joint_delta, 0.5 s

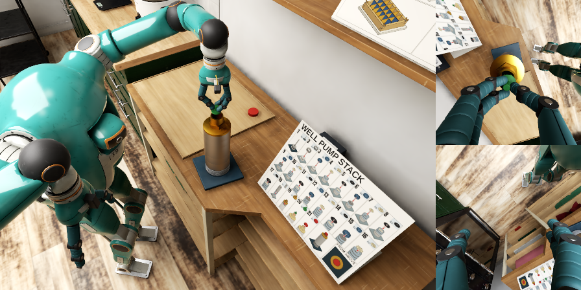R joints -14 105 61 126 -57 108 138, 254 -360 1135, 0 -1 -100, 0 100 -1, 126, tips 0 -75 146, 12 74 147, -12 74 147. L joints 113 46 -68 85 -73 103 -104, 477 69 1135, 1 0 -100, -99 -16 -1, 0, tips 0 10 145, 12 -10 147, -12 -4 145. Torso joints 469. Base. Camera 558 -613 1730, -7 66 -75, 99 10 -1

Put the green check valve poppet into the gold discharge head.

R501499501500500501500500 L537474444476507511493499t500496498i500505498m500501500 B500500500
